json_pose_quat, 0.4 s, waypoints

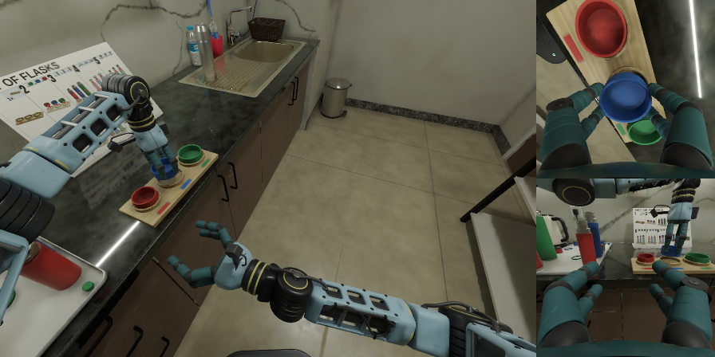R 340 153 937, 43 90 0, 90 -43 0, 69, tips 19 -42 131, 19 43 132, -19 42 131, -19 -43 132. L 595 288 928, -2 -1 -100, 74 67 -2, 54, tips 19 35 131, 19 -36 131, -19 -36 131, -19 36 131. Base. Camera 134 -2 1367, 68 -2 -74, -3 -100 0
{"right": {"position": [0.340, 0.153, 0.937], "rotation": [0.377, -0.598, -0.376, -0.600], "gripper": 0.069, "thumb": [0.019, -0.042, 0.131], "index": [0.019, 0.043, 0.132], "middle": [-0.019, 0.042, 0.131], "ring": [-0.019, -0.043, 0.132]}, "left": {"position": [0.595, 0.288, 0.928], "rotation": [0.008, -0.407, -0.913, 0.009], "gripper": 0.054, "thumb": [0.019, 0.035, 0.131], "index": [0.019, -0.036, 0.131], "middle": [-0.019, -0.036, 0.131], "ring": [-0.019, 0.036, 0.131]}, "base": [0.000, 0.000, 0.000]}

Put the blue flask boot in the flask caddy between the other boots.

{"right": {"rotation": [0.377, -0.597, -0.377, -0.600], "middle": [-0.019, 0.043, 0.132]}, "left": {"position": [0.600, 0.287, 0.918], "rotation": [0.001, -0.407, -0.914, 0.002], "gripper": 0.039, "thumb": [0.018, 0.024, 0.129], "index": [0.019, -0.019, 0.129], "middle": [-0.019, -0.018, 0.128], "ring": [-0.019, 0.020, 0.129]}}
